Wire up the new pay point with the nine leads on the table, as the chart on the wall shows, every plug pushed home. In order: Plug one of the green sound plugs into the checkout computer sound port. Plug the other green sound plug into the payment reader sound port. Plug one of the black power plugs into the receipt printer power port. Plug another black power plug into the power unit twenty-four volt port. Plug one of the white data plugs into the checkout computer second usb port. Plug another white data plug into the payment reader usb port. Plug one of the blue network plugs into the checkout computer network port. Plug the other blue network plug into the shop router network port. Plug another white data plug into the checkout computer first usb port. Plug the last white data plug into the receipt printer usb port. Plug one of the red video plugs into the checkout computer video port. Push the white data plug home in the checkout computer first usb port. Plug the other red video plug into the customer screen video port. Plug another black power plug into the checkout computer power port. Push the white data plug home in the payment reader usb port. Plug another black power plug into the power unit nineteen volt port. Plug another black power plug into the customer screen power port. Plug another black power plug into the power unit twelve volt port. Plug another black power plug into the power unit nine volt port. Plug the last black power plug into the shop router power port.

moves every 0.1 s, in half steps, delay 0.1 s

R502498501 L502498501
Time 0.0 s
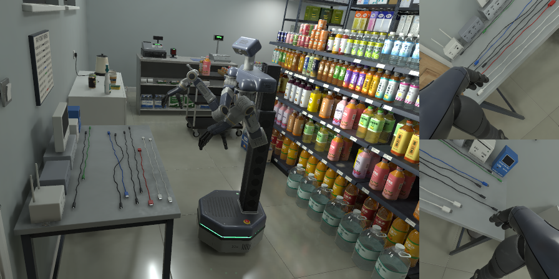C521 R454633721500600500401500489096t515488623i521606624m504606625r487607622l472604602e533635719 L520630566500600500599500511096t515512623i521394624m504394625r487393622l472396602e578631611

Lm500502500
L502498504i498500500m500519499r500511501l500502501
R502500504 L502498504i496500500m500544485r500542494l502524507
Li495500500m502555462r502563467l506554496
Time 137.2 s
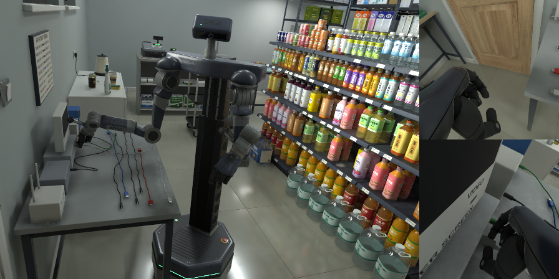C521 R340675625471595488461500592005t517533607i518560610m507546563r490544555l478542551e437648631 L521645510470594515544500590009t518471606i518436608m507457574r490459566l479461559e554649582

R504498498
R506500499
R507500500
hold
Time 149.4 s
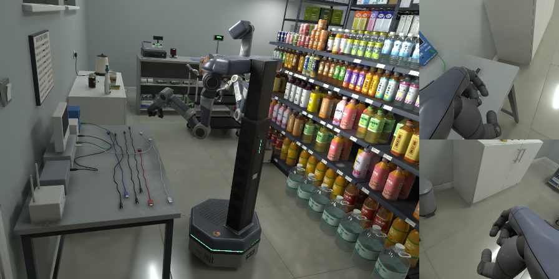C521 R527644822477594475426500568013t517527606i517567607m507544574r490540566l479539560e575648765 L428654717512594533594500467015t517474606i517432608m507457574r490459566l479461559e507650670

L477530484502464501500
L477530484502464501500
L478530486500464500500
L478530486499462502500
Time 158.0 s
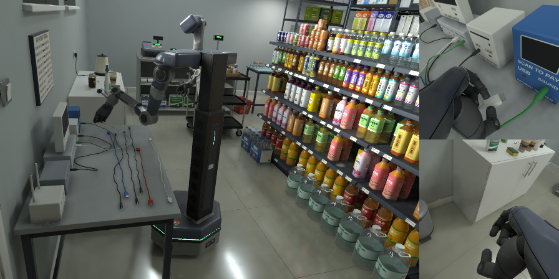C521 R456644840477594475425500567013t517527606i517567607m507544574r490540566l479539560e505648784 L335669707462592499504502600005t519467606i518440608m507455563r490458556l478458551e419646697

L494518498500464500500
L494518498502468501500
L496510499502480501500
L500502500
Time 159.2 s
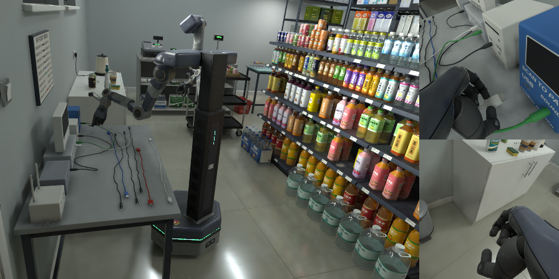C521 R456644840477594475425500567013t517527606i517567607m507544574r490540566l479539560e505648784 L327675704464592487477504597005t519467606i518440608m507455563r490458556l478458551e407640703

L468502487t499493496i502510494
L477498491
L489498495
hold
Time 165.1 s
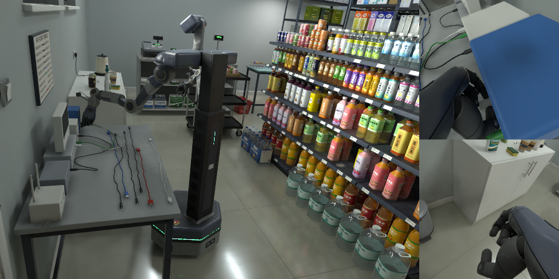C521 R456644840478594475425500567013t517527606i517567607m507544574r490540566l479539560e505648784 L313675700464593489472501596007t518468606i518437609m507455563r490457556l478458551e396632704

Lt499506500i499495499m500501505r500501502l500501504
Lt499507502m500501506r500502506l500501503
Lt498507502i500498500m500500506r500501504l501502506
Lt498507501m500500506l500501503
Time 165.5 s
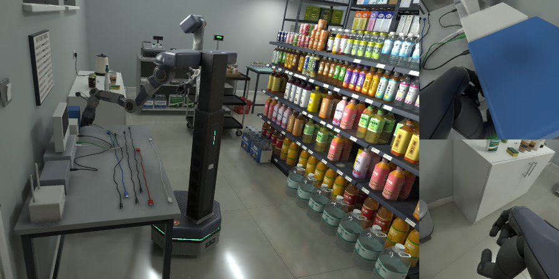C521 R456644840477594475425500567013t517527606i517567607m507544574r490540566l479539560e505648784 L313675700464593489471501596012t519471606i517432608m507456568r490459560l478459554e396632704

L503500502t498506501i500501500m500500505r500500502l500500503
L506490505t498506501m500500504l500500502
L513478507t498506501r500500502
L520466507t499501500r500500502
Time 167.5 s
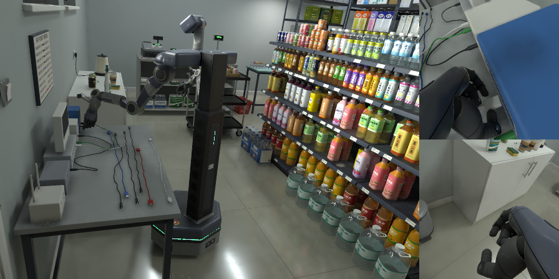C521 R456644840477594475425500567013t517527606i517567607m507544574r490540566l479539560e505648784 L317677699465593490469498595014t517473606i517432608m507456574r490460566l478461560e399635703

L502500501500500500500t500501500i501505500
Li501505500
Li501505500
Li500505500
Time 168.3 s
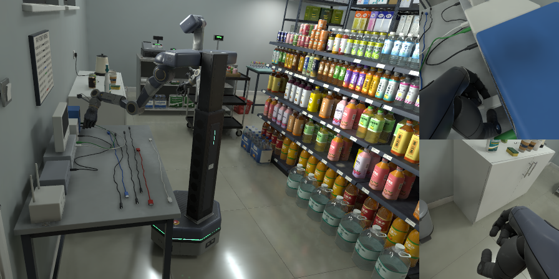C521 R456644840478594475425500567013t517527606i517567608m507544574r490540566l479539560e505648784 L317678700465593490469498595008t518472606i518442608m507456574r490460566l478461560e399635703

Lt501490496i502509494m500500498r500500498l501499498
Lt501482493i503514490m500500497r500500497
Lt501482492i503516489m500500497l501499497
Lt501482491i504519488m500500497r500500497
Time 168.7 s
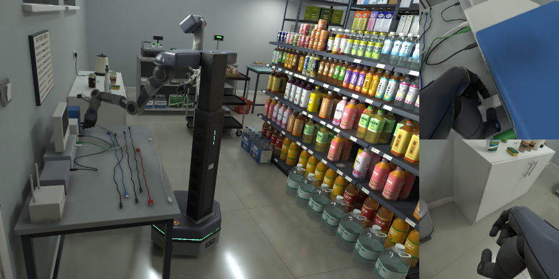C521 R456644840478594475425500567013t517527606i517567608m507544574r490540566l479539560e505648784 L317678700465593490469498595004t518469606i519443607m507456571r490460564l479461558e399635703

Lt502482490m500500497r500500497l501500498
Li504520487m500500497l500500498
Lm500500497r500500497l500500498
hold
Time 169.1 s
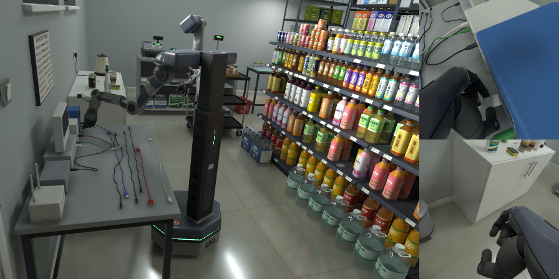C521 R456644840477594475425500567013t517527606i517567607m507544574r490540566l479539560e505648784 L317677700465593490469499595003t518467606i519443608m507456567r490460560l479460555e399635703

Lm500500497r500499497l500499498
hold
Lm500500497r500499498l500499498
hold
L502498497
Lm500499499r500499499l500499499
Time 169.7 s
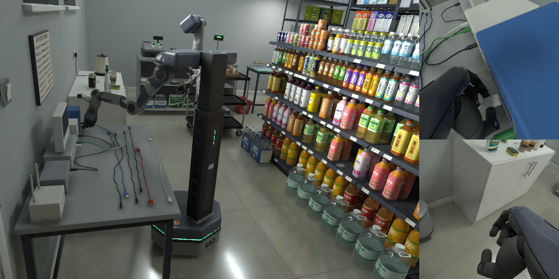C521 R456644840478594475425500567013t517527606i517567607m507544574r490540566l479539560e505648784 L317677700465593490469499595003t518467606i519443608m507456563r490459557l478459552e399635703

hold
hold
L498498499t503479486i505524482r499499499
L496498499t503478486i506525481
L493498500
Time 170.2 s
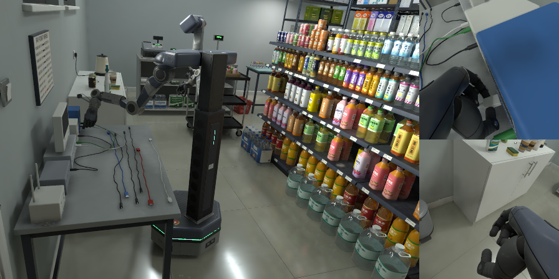C521 R456644840477594475425500567013t517527606i517567608m507544574r490540566l479539560e505648784 L317677700465593490469499595003t517467606i519442608m507455562r490458556l478458551e399634703

L491498499
L488496499
L487496498
L485496497
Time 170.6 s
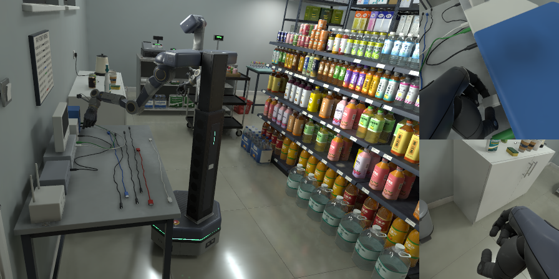C521 R456644841477594475425500567013t517527606i517567607m507544574r490540566l479539560e505648784 L316678700466593490469499595003t516466606i518442608m507455562r490457556l478458551e398633704

L482496497
L481496496
L479496495
hold
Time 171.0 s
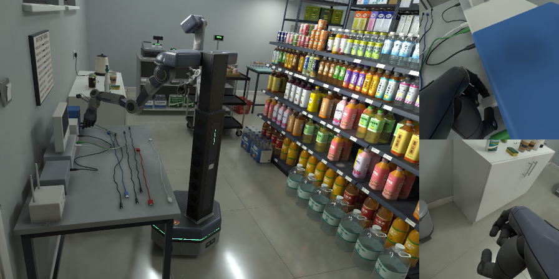C521 R457644841477594474425500567013t517527606i517567607m507544574r490540566l479539560e505648784 L316678700466593490469499595003t515466606i518442608m507455562r490457556l478458551e397633704

hold
hold
L492496497
L504496498
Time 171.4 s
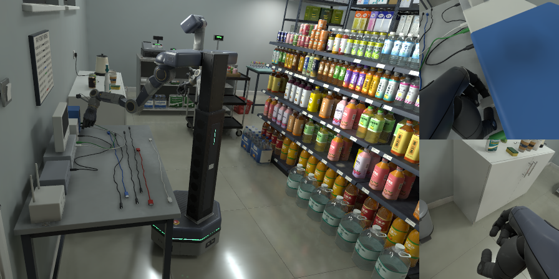C521 R457644841477594474425500567013t517527606i517567608m507544574r490540566l479539560e505648784 L316678700466593490468499595003t514466606i518442609m507455562r490457556l478458551e397633704

L506498499
L506498499
hold
hold
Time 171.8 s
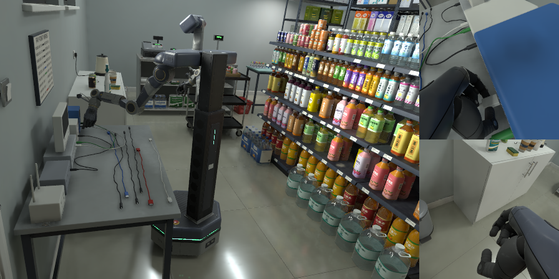C521 R456644840478594475425500567013t517527606i517567607m507544574r490540566l479539560e505648784 L316677700465593490469499595003t516467606i518442609m507455562r490457556l478458551e398634703

hold
L497498498
L491498496t502483490i504520487
Lt501494497i501508496
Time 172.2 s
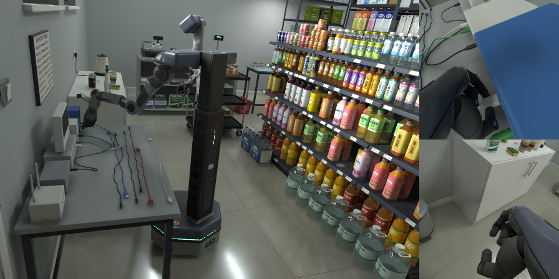C521 R456644840477594475425500567013t517527606i517567608m507544574r490540566l479539560e505648784 L316677700466593490469499595003t516466606i518442609m507455562r490457556l478458551e398634704

Lt501501500i499500500
Lt501503500i500499500
Lt501504500i500498499
Lt501505501i500497499
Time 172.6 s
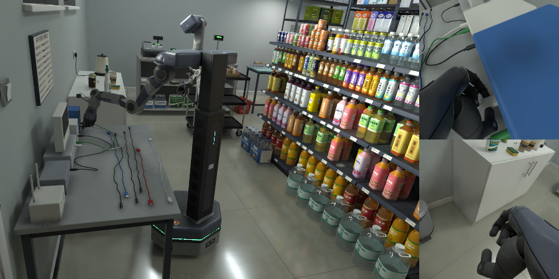C521 R456644841477594475425500567013t517527606i517567607m507544574r490540566l479539560e505648784 L315677700465593490469499595006t515469606i518440610m507455562r490457556l478458551e397633704

Lt501508501i499492498m500501505r500500503l501502503
Lt501508501i499494499m500502507r500501504l500501503
Lt502507500m500501508r500502507l501502505
Lt502506499m499500506r500501504l500501503
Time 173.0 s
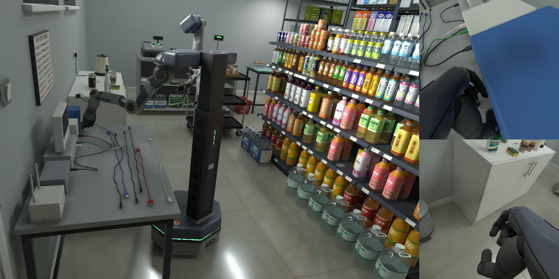C521 R456644840477594475425500567013t517527606i517567608m507544574r490540566l479539560e505648784 L315677699465593490469499595014t516474607i517433608m507456568r490458559l478459554e397633703

L499496504t502506500m499500505r500500504
L504484505m500500502r500500502l500500502
L510472507t502506501m500500503r500500502
L515464511t501506501m500500501r500500502
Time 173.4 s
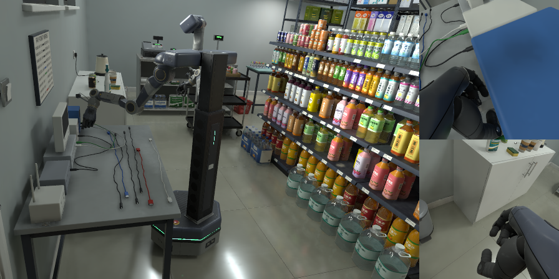C521 R456644840478594475425500567013t517527606i517567607m507544574r490540566l479539560e505648784 L316675699465593490469498595016t518476606i517433608m506457573r490459564l478461557e398634703

L521466508t500502501l501500501
L516478504t499495500l501500501
L507492500t499493499r500501501
Lt499495500l500500501
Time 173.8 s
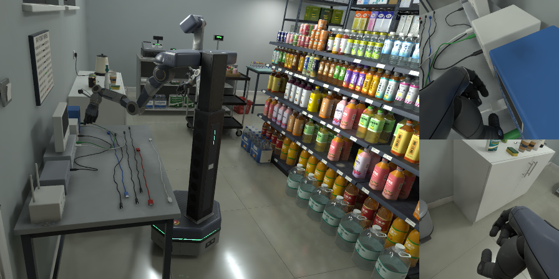C521 R456644840477594475426500567013t517527606i517567607m507544574r490540566l479539560e505648784 L319670701465593490469498595017t518477607i517432608m506457574r490459565l479461559e399635703

L501498498
hold
L504496501
L520488507500504500500
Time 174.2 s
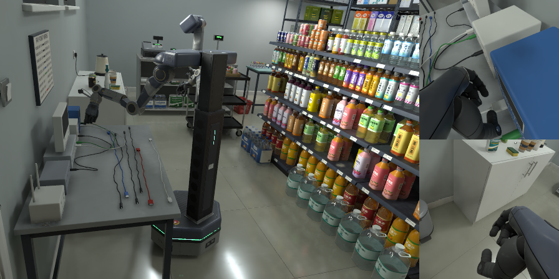C521 R456644840478594475425500567013t517527606i517567608m507544574r490540566l479539560e505648784 L319670701465593490469498595014t517474607i517432608m506457574r490460566l478461559e400635703

L537478514500510500500
L538478515500520500500
L531482515500528500500
L525486513500534500500
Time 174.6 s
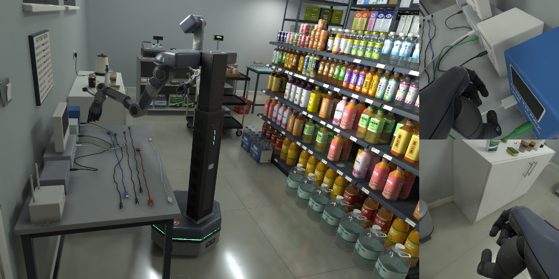C521 R456644840478594475425500567013t517527606i517567608m507544574r490540566l479539560e505648784 L325666704464593494480498598014t517474607i517432608m506457574r490460566l478461559e407640701

L522488514500538500500
L521490515500538500500
L523488516499538502500
L523488516499538502500
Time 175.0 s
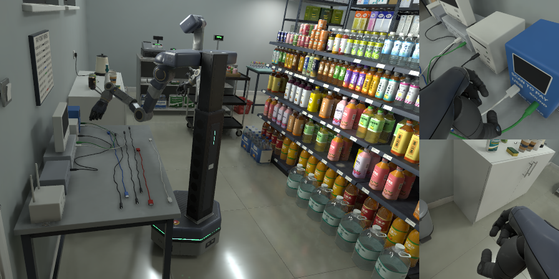C521 R456644840478594475425500567013t517527606i517567607m507544574r490540566l479539560e505648784 L330664708464593504508498600014t517474607i517432608m506457574r490460566l478461559e416645697

L523488516500538500500
L521488515500536500500
L521488515500536500500
L521488515500536500500
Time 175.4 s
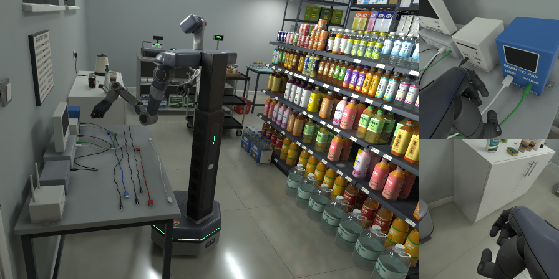C521 R456644840478594475425500567013t517527606i517567607m507544574r490540566l479539560e505648784 L335661712467593514536499593014t517474607i517432608m506457574r490460566l478461559e424648694

L521488515500536500500
L521488515499538502500
L521488515499538502500
L521488515500536500500
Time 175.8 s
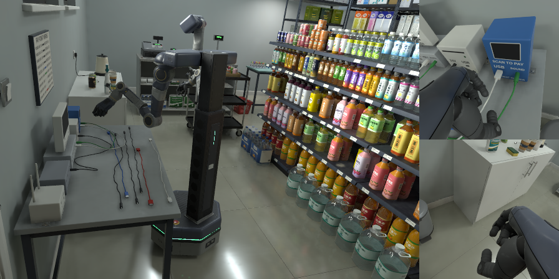C521 R456644840478594475425500567013t517527606i517567607m507544574r490540566l479539560e505648784 L339659716471593522561500579014t517474607i517432608m506457574r490460566l478461559e431649691

L521488515500538500500
L521490515500538500500
L521490515500538500500
L520488517500538500500
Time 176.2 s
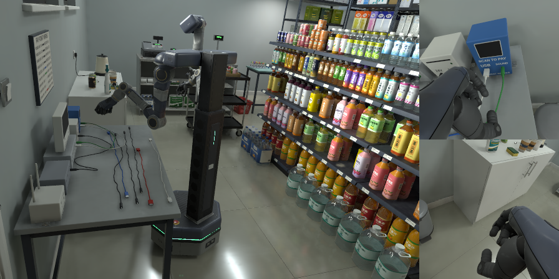C521 R456644840477594475425500567013t517527606i517567607m507544574r490540566l479539560e505648784 L344656720479593529581500559014t517474607i517432608m506457574r490460566l478461559e437650690

L521488515500538500500
L521488515500538500500
L520488517500538500500
L520488517500538500500
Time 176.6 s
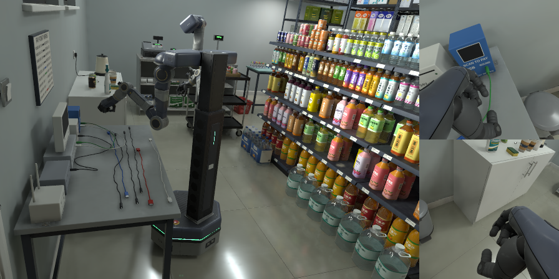C521 R456644840477594475425500567013t517527606i517567607m507544574r490540566l479539560e505648784 L349654724488594533594500533014t517474607i517432608m506457574r490460566l478461559e440650689

L520488517500536500500
L520488517500536500500
L520486517500536500500
L520486517500538500500
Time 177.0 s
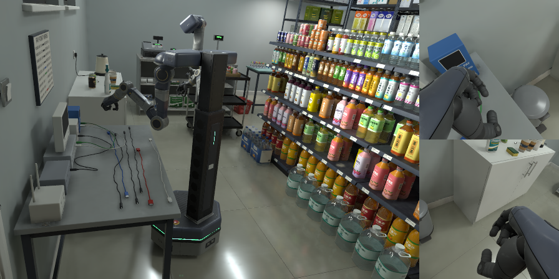C521 R456644840477594475425500567013t517527606i517567607m507544574r490540566l479539560e505648784 L353651728498594535600500505014t517474607i517432608m506457574r490460566l478461559e439650689

L520488517500538500500
L521490515500538500500
L522488518500538500500e479498492
L522488518500538500500
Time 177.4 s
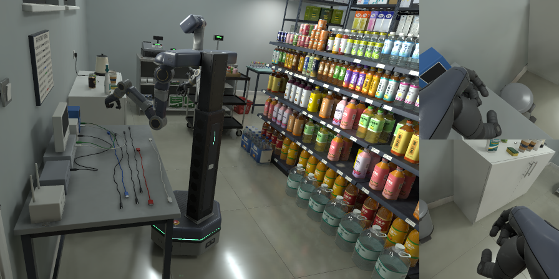C521 R456644840477594475425500567013t517527606i517567607m507544574r490540566l479539560e505648784 L358649732508594534597500476014t517474607i517432608m506457574r490460566l478461559e436650689

L520488517500538500500
L520488520500538500500
L522488518500536500500
L522488518501536498500
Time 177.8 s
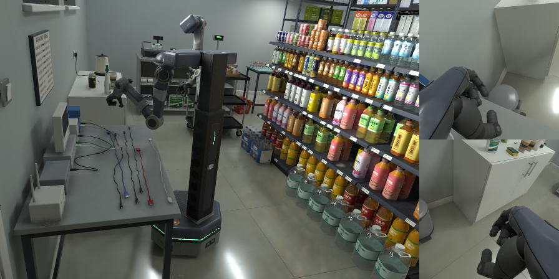C521 R456644840477594475425500567013t517527606i517567608m507544574r490540566l479539560e505648784 L362646736517594530586500450014t517474607i517432608m506457574r490460566l478461559e430649688

L518488516501534498500
L512492511500522500500
hold
hold
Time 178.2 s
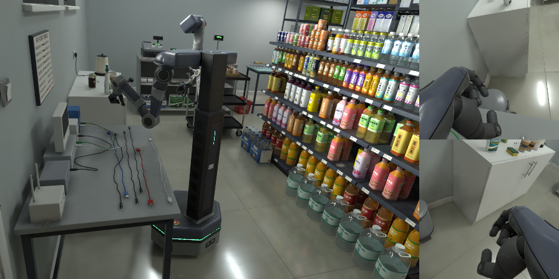C521 R456644840478594475425500567013t517527606i517567608m507544574r490540566l479539560e505648784 L366645739523594525574500433014t517474607i517432608m506457574r490460566l478461559e426648688

hold
B500500503
B499502510
B497503521
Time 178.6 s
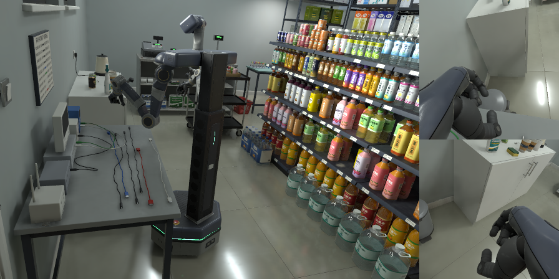C521 R454644840478594474425500566013t517527606i517567608m507544574r490540566l479539560e504648784 L365645737522594526575500434014t517474607i517432608m506457574r490460566l478461559e426648687

L501500496 B496505533
B495506543
B494508552
B492509560
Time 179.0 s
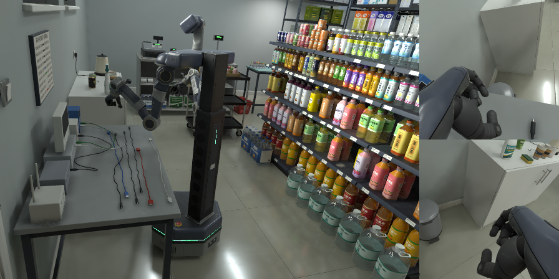C521 R439644831481594472417500556013t517527606i517567608m507544574r490540566l479539560e495648781 L364645718519594528583500444014t517474607i517432608m506457574r490460566l478461559e430648675

B492510567
B491510572
B491511576
B490511577
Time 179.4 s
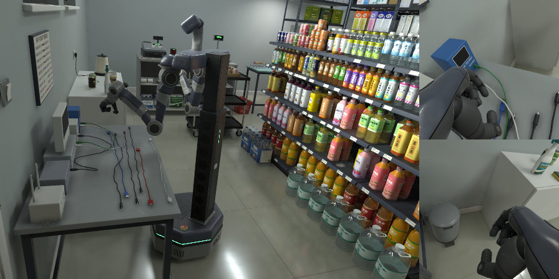C521 R416644810488594468407500536013t517527606i517567607m507544574r490540566l479539560e481648774 L366645684512594532593500464014t517474607i517432608m506457574r490460566l478461559e441648657

B490511577
B490511576
B491510573
B492510567
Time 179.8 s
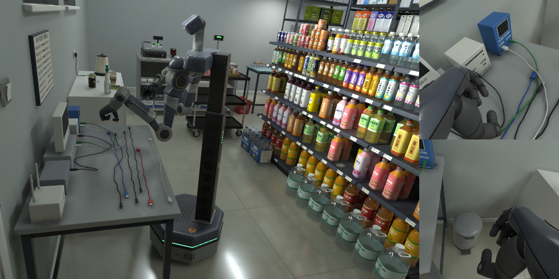C521 R396644783495594466401500514013t517527606i517567607m507544574r490540566l479539560e468648764 L377645649505594534599500486014t517474607i517432608m506457574r490460566l478461559e456648640

B493509560
B494508553
B495506544
B496505534
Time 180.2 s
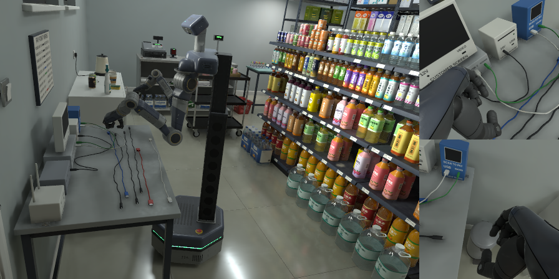C521 R386644762501594466400500498013t517527606i517567608m507544574r490540566l479539560e461648754 L390645626499594534600500503014t517474607i517432608m506457574r490460566l478461559e469648630

B497503523
B498502512
hold
hold
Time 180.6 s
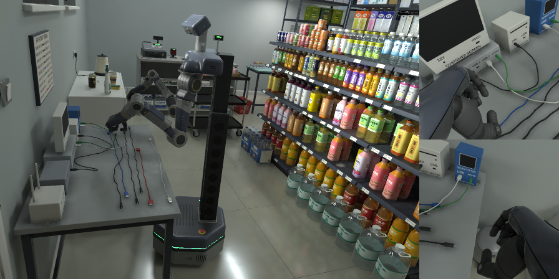C521 R385644756503594466400500493013t517527606i517567608m507544574r490540566l479539560e459648751 L394645620497594534600500507014t517474607i517432608m506457574r490460566l478461559e473648628

hold
hold
hold
L486514537500494500500t500501499i500501499
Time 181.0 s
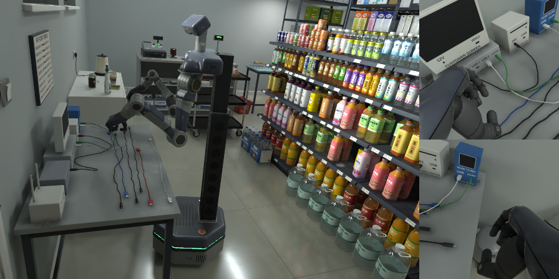C521 R384644756502594466400500493013t517527606i517567607m507544574r490540566l479539560e459648752 L394645621497594534600500507014t517474607i517432608m506457574r490460566l478461559e473648628

L470528572500488500500t500497498i501505498m500500498r500500498l501500499
L464534588500486500500t500500499i500502499m500499500r501500500l501500500
L461532588502484501500t501495499i501505499m500500498r500500498l501500498
L462532586502484501500t500501501i499497501m500500501r500500501l500500501
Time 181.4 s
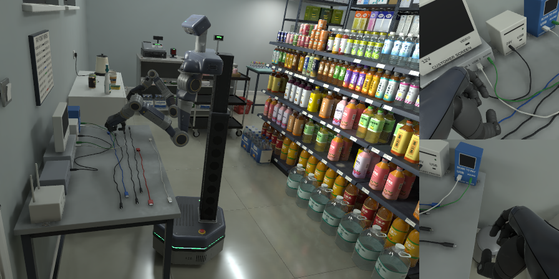C521 R385644756502594466400500493013t517527606i517567608m507544574r490540566l479539560e459648752 L386652638494594534599500517011t517472605i518436606m506456573r490460565l479461559e476650634

L464530585499484502500
L464528585499484502500
L462528586502486501500
L462528586502486501500
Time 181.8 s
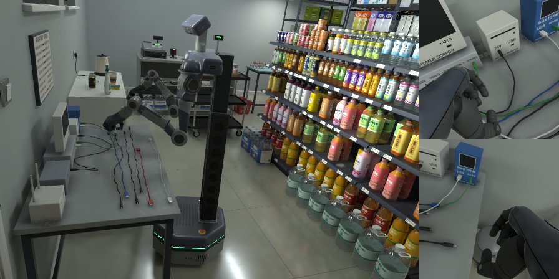C521 R385644756502594466400500493013t517527606i517567607m507544574r490540566l479539560e459648752 L377658657491594533596500528013t517473606i517433607m506457574r490460566l479461560e475650635

L462530586502484501500
L464530585502484501500
L464530585500486503500
L464532585500486503500
